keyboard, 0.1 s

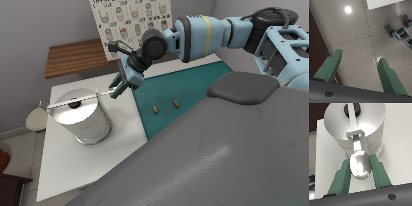R -144 363 316, -68 70 -23, -33 0 95, 33. L -431 251 -79, 0 100 -1, 99 0 -15, 62. Base. Head -39 54. Camera 569, 0 81 59, 100 0 0

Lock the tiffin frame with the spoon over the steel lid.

R> a5 s2 x13
